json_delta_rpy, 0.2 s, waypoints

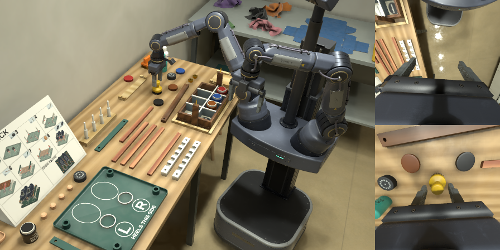R 168 -669 70, 0 0 -100, 97 23 0, 54. L 371 -72 321, 0 0 -100, 0 100 0, 110. Base. Camera 1496 424 1175, -65 -43 -63, -59 81 5

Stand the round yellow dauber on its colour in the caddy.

{"right": {"position": {"x": -0.1, "y": -0.7, "z": -3.0}, "rotation": {"roll": 0.1, "pitch": 0.1, "yaw": 0.0}, "grip": 0.13}, "left": {"position": {"x": 0.0, "y": 0.2, "z": 0.0}, "rotation": {"roll": -0.1, "pitch": -0.1, "yaw": 0.0}}}
